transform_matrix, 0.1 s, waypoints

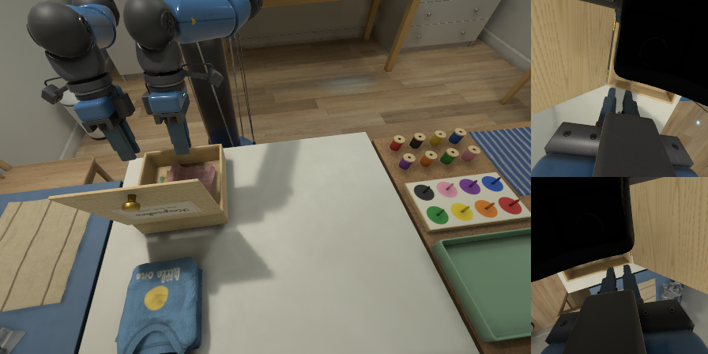R 501 -114 231, 27 6 -96, 96 0 27, 16. L 502 -2 231, 27 -6 -96, -96 0 -27, 16. Base. Camera 881 145 609, -58 4 -81, 12 99 -4
right matrix: -0.016 0.962 0.274 0.501 0.998 0.001 0.056 -0.114 0.053 0.274 -0.960 0.231; gripper: 0.016
left matrix: -0.012 -0.963 0.270 0.502 -0.998 -0.003 -0.055 -0.002 0.054 -0.271 -0.961 0.231; gripper: 0.016
base: 0.000 0.000 0.000

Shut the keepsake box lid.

right matrix: 0.075 0.956 0.284 0.503 0.995 -0.090 0.042 -0.117 0.066 0.279 -0.958 0.242
left matrix: -0.012 -0.963 0.271 0.499 -0.998 -0.003 -0.055 0.010 0.054 -0.271 -0.961 0.233
